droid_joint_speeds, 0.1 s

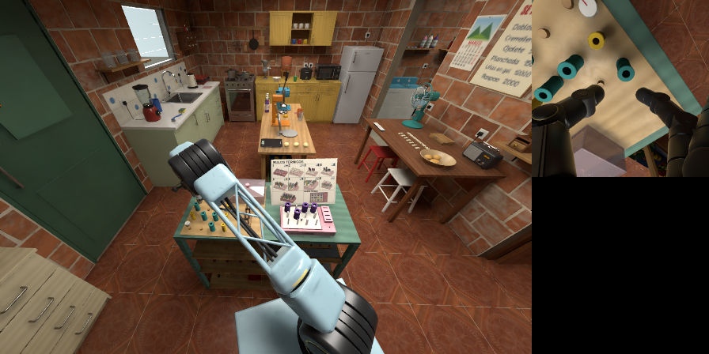R joints -36 57 -17 69 18 52 -11, 829 388 984, 7 3 -100, 88 46 8, 43, tips 0 -34 175, 30 122 159, 0 32 178, -30 125 157. Torso joints 604. Base. Head -15 41. Camera 22 182 1765, 73 -20 -65, -27 -96 0

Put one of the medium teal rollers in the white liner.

[-0.01, 0.15, 0.02, -0.14, 0.00, -0.01, 0.05, 0.72, 0.000, 0.000, 0.000, 0.000, 0.000, 0.000, 0.000, 0.000, 0.000, 0.000, 0.000, 0.000, 0.000, 0.000, 0.000, 0.00, 0.00, 0.00]
